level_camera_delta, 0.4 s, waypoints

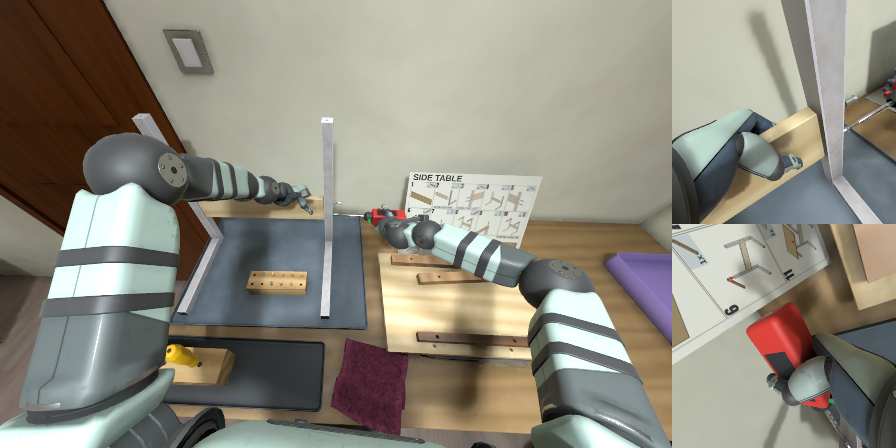R 161 538 533, -12 -5 99, -1 100 5, 7, tips 16 28 100, 18 51 102, 4 45 101, -10 53 101. L -72 514 515, 47 88 -2, -5 0 -100, 9, tips 10 -22 104, 17 -43 104, 4 -43 105, -10 -43 102. Base. Head 6 48. Camera 698, 1 76 65, 100 -1 0

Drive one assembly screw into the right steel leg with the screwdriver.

R514498499500501500493t503535480i499477490m500493497r500494498 L502500499500500499491t510451467i498526482m500517490r501508496
